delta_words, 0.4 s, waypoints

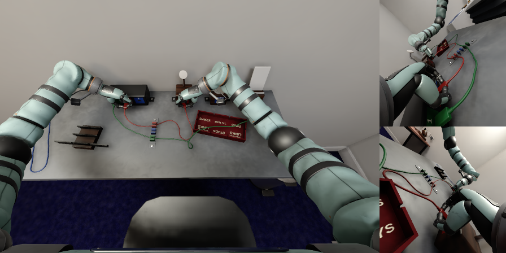R -27 484 378, -29 96 1, -94 -29 -16, 1, tips 16 28 90, 16 46 91, 6 38 53. L -261 483 374, 23 97 -6, -97 23 0, 3, tips 15 -28 90, 16 -50 91, 5 -37 53. Base. Head 0 50. Camera 514, 0 86 51, 100 0 0

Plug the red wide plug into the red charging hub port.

R right 0 tipaway 0 close 1t504522487i505480482m500500500 L right 0 close 3t503479488i505521483m500500500 B500500500
